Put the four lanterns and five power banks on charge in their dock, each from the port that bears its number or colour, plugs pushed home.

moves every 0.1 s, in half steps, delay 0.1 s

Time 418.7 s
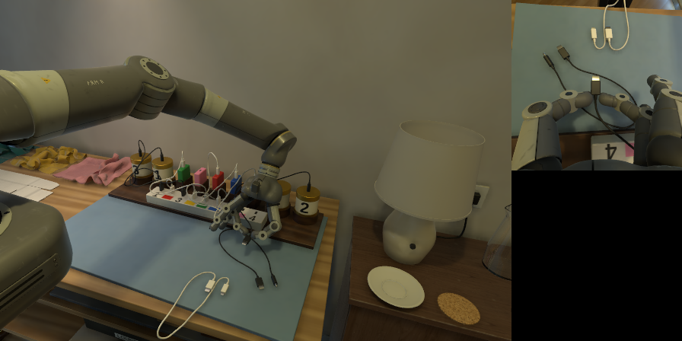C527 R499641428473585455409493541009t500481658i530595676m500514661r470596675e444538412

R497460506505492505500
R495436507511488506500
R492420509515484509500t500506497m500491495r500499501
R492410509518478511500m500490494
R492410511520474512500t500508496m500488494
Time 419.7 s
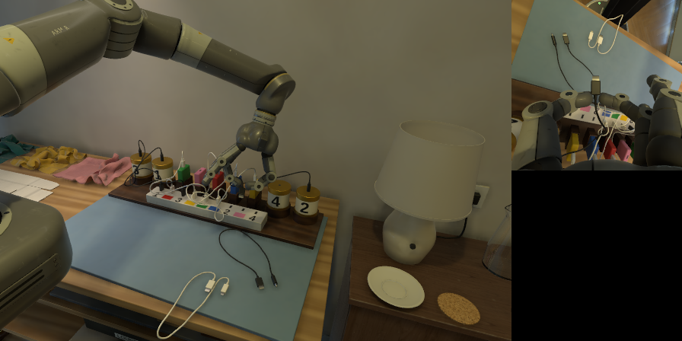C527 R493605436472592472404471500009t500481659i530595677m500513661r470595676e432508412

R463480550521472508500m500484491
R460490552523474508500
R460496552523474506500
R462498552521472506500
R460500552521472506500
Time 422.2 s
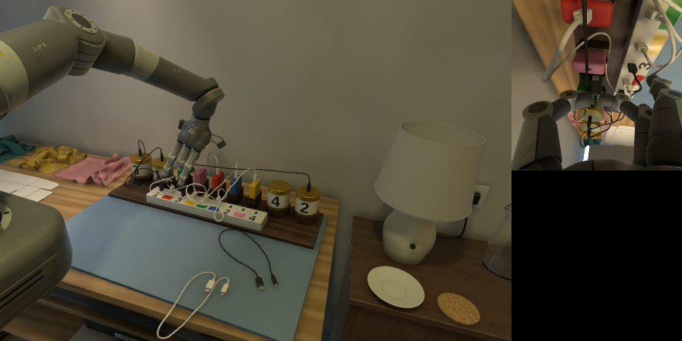C527 R445623500471594519465508407009t500481659i530594677m500513661r470594677e409518416

R516504493i500501500
R518500493
R515498495
R511498496
hold
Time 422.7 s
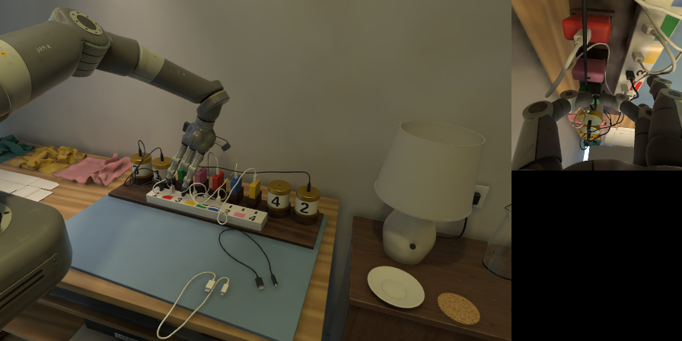C527 R449624499471594519465508407009t500481659i530595677m500514661r470594677e412518417

R500496498
R497484491
R493470484
R489458480502500498500
R490454476
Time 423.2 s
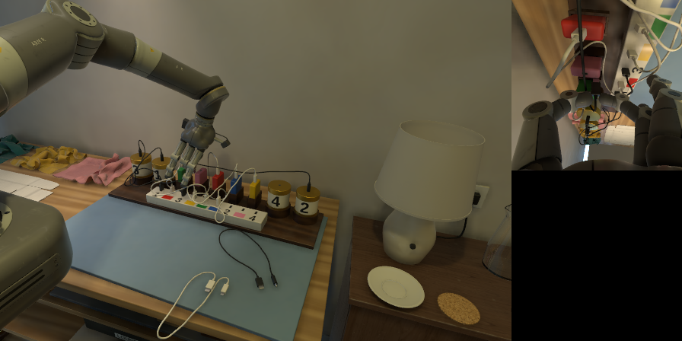C527 R449619497471594520465509407009t500481659i530595677m500514661r470594677e410515416

R500454465
R518456456502500500500
R546472449504500499500m500491495e500468490
R565490443504498499500t500507496m500489494r500501500e515484495
R576498440504498499500t500506497m500491495
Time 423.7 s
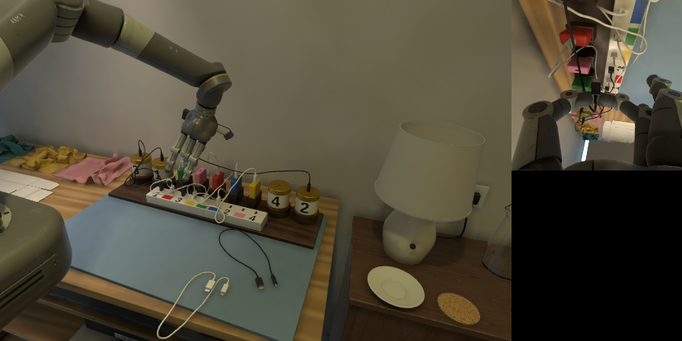C527 R454609485472593523465513407009t500481659i530595677m500514661r470594677e405502412

R580500441504500499500
R580498439t500507496m500489494
R576500440502500498500t500506497m500491495r500499500
R561516454505500497500m500491496
R544534467m500491495
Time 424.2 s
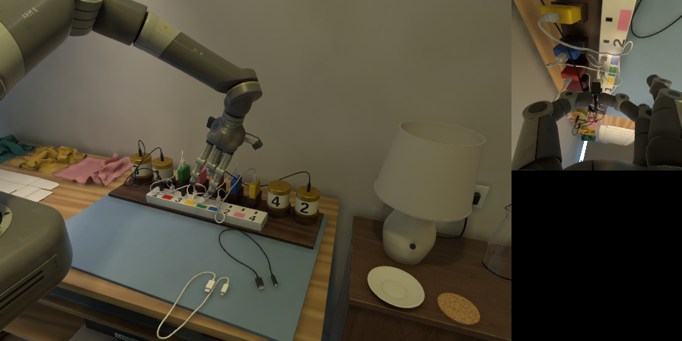C527 R476609469473592527466517408009t500481659i530595677m500514661r470594677e415499411

R523546484t500507496m500489494
R509550496502500498500t500506497m500491495e506534511
R500552500e500536512
R498550502e502536511
R500550502
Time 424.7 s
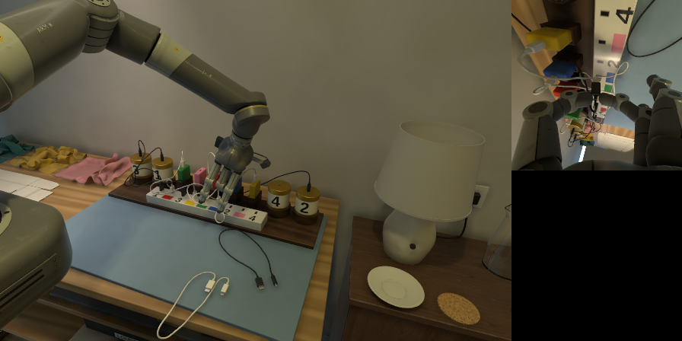C527 R480622466474592529466519408009t500481659i530595677m500514661r470594676e420506414

R502548500
R502534500
R500522502
hold
hold
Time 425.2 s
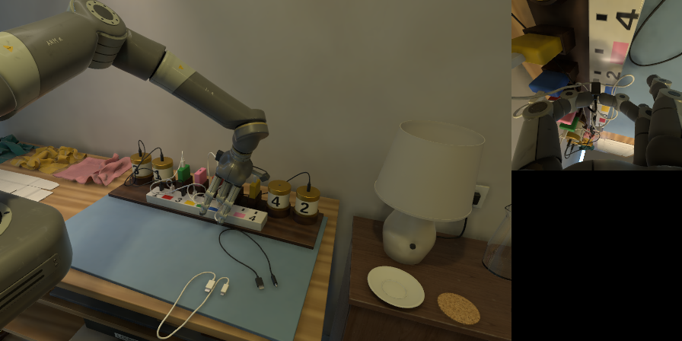C527 R480632467474592529466519408009t500481659i530595677m500514661r470594676e422514415

R500500498502500500500
hold
hold
Ri500501499m500490495r500501499
Rt500508496m500487493
Rr500501500
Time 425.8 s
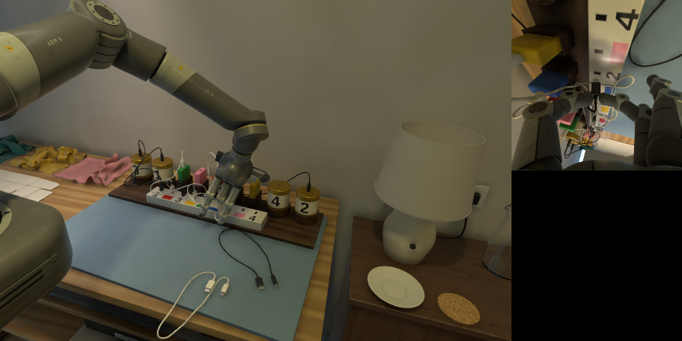C527 R480632466474592530466520408009t500481659i530595677m500514661r470594676e422514415

hold
Ri500499500
Rr500499500
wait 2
R506502499501500504500
R515506497503498509500
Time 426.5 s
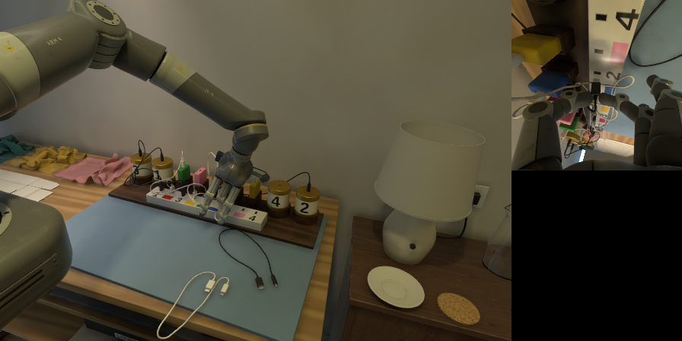C527 R480632466474592530466520408009t500481659i530594676m500513661r470594676e422514415

R519508495504498511500
R517506497504498511500
R509504497503498507500
R500504500
hold
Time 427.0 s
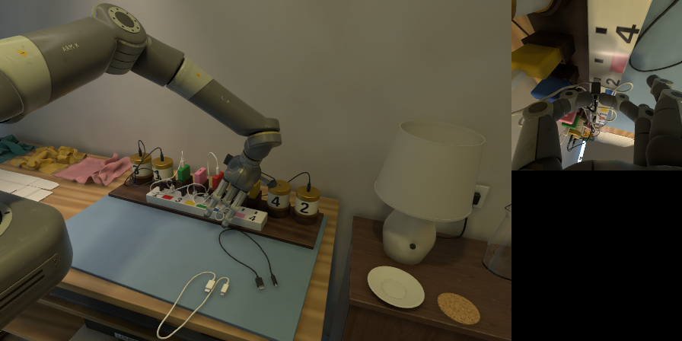C527 R484634466466589532466520408009t500481659i530594676m500513661r470594676e432516414

hold
R500500500
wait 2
R498504500
R496506499
R496504501
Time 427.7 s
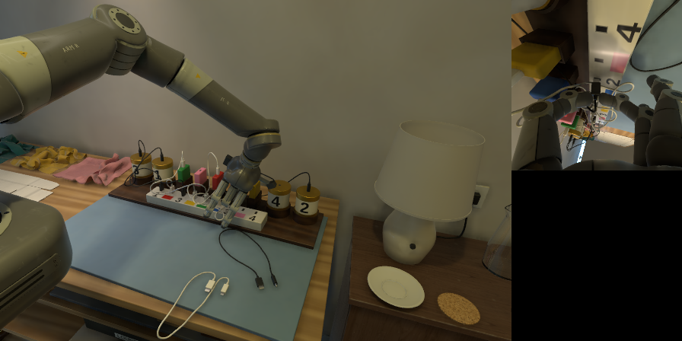C527 R483634466466589532466520408009t500481659i530594676m500513661r470594676e432517414

R496502501
R498504498
hold
R500504498
Rt500510494m500485491
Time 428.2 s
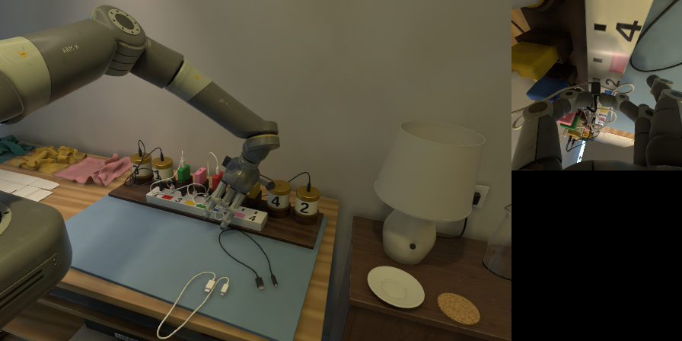C527 R483635466466589532466520408009t500481659i530594676m500513661r470594676e431517414

Rt500511494m500483490
Rt500513492m500480488
R498502498498500498500t500515491m500477485
R498504498494504487500t500516490m500475484
R498506498490506476500
R498506500487506469500
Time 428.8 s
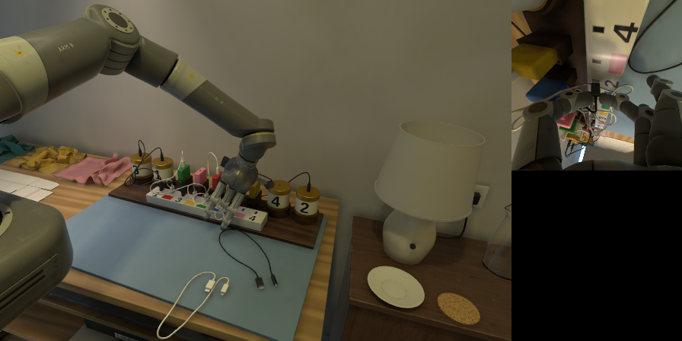C527 R483636465473591530466520408009t500481659i530594676m500513661r470594676e428517415

R502506500486508465500
R504506501486508463500
R504506501486508465500
R499506504492506478500
R497506504496502491500
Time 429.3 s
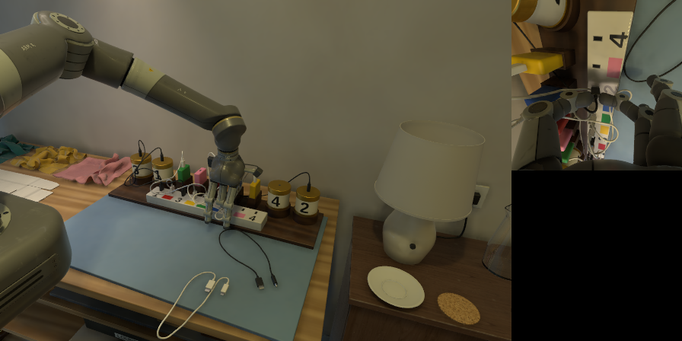C527 R484636465503598520466520408009t500481659i530594676m500514661r470594676e404520416

R499506504498500498500e486512500
hold
hold
R502506502
R502508502t500519488i500501500m500471480r500501500
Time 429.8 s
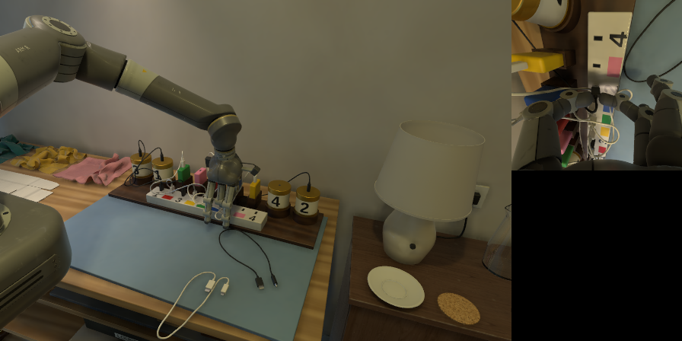C527 R483636466505598519466520408009t500481659i530594676m500514661r470594676e401522416

R502512502t500523484m500465473
R502516502t500524483m500464471
R502520502502500500500r500499500
R502524502
R501526504500500498500i500499500
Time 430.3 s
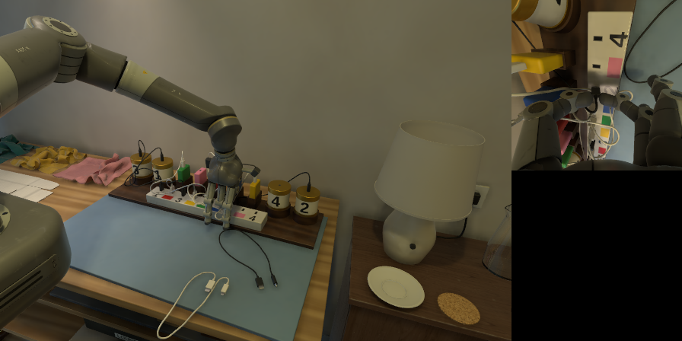C527 R484637466505598521466521408009t500482658i530595676m500514661r470595676e401522416

R501530504
R501532506
R503532509
R500534510
R497532508
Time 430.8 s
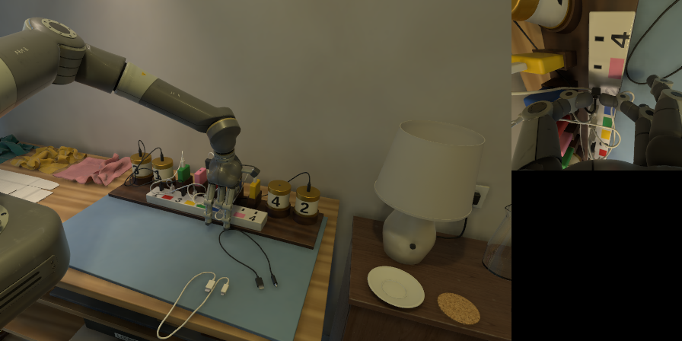C527 R484638467507597521466522409010t500481658i530594676m500514660r470594676e401523416

Rm500464475
R498526500
R502526498
R507528497
R507528497
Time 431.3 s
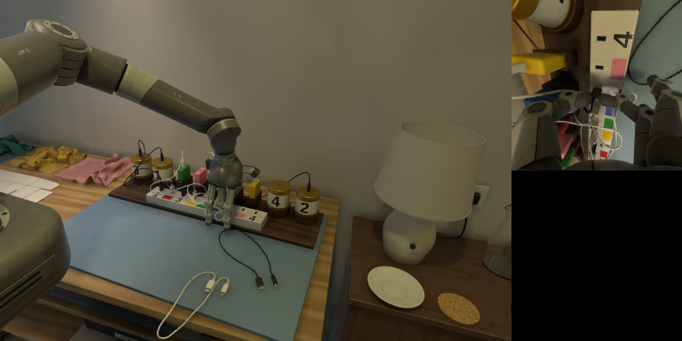C527 R484638467507597522466523409010t500481658i530594676m500514659r470594676e401523417

R507528497498500502500
hold
R507528495
hold
R507526497t500525484i500501500m500465475
R505520497t500519488i500508497m500473483r500508497
R505514497t500506496i500516491m500492495r500516491
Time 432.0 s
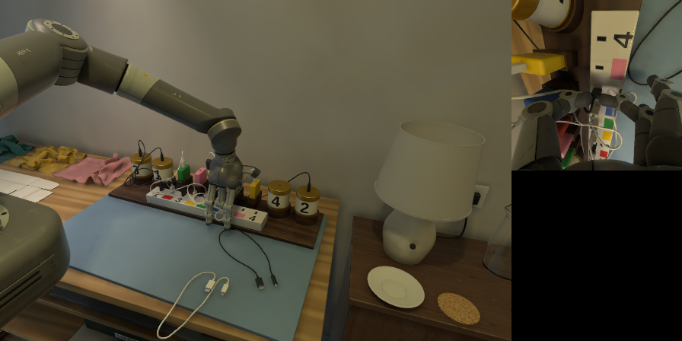C527 R484638467506597522466523409010t500481658i530595676m500513659r470595676e401523417

R502506498t500497500i500522487m500506501r500522487
R502498498t500496500i500519487m500509502
R511490494t500495500i500514490m500510502r500513491
R522480492i500509493m500505501r500510492
R528474489t500499500
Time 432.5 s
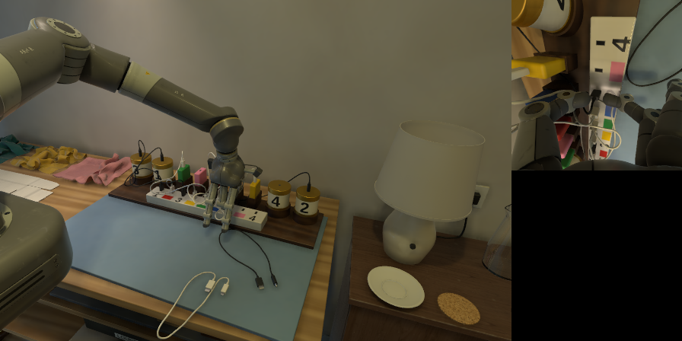C527 R486637466506598521466521408021t500477658i530622660m500521660r470619661e402522417

R530470489
R519470493r500501499
R509472497
hold
R500496500
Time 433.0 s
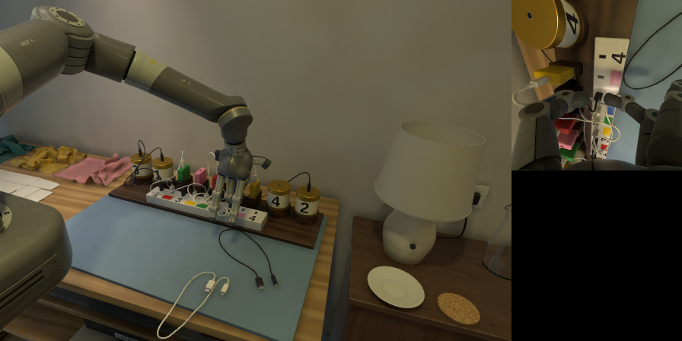C527 R491629464506598521466522408022t500477658i530623658m500522660r470624657e405518416

hold
hold
hold
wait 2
R501484496e494494499
R499464492e489480496
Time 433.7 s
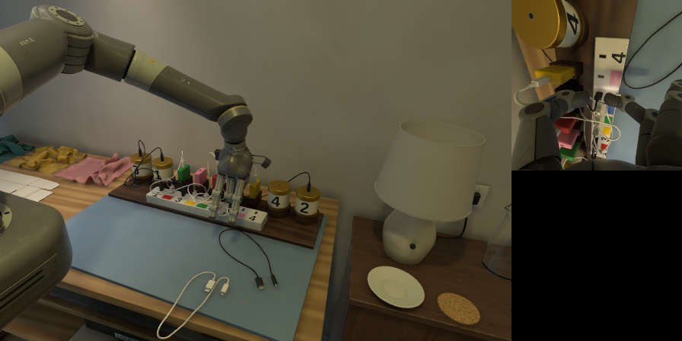C527 R491629464506598521466521408022t500477658i530623658m500522660r470624657e405517416

R496442487e487462492
R495428481500502502500e486452487
R495418469495512505500
R492418454488524510500
R487436435482534511500
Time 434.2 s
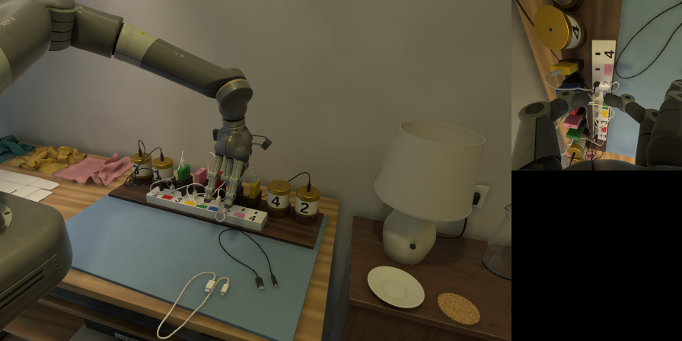C527 R490610458505598518460519410022t500477658i530623658m500522660r470624657e401506413

R484460420477540512500
R482482418476544512500e495482493
R484500418476546512500e498498500
R486508420474546510500e500506502
R485510424473546505500e501510504
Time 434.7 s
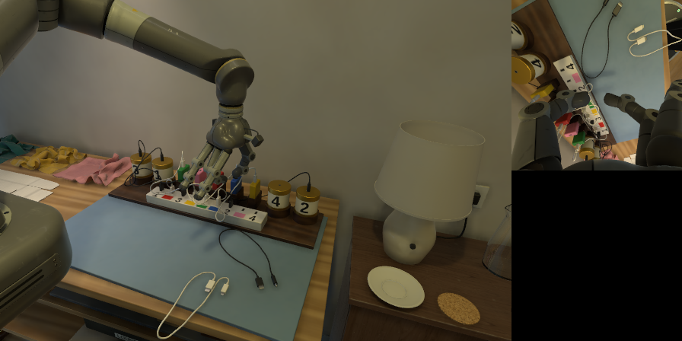C527 R485603436498600498426497432022t500476658i530623658m500522660r470624657e399498410

R485508424473544503500e501510504
R485510426473544503500e503516507
R487516427471544501500e504522509
R488526431470542499500
R487542437470542497500
